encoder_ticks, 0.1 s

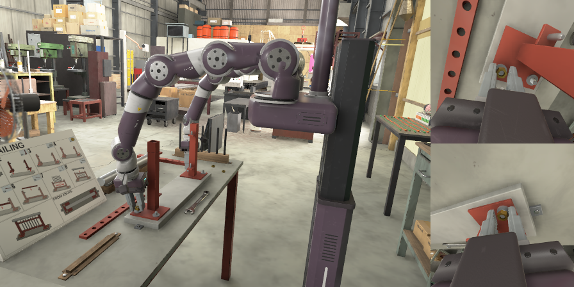R joints 17 92 3 59 20 38 -22, 479 -270 47, -11 26 -96, -24 -94 -23, 23. L joints 10 92 0 68 29 31 -115, 484 202 48, -8 -27 -96, -98 -17 13, 22. Torso joints 886. Base. Camera -32 1077 527, 27 -93 -24, -96 -29 5
2247,3100,2084,2717,2281,2477,1801,23,2157,3094,2044,2818,2382,2401,734,22,886,0,0,2048

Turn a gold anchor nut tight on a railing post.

2247,3100,2084,2717,2281,2477,1800,23,2157,3096,2039,2821,2379,2400,1050,22,886,0,0,2048
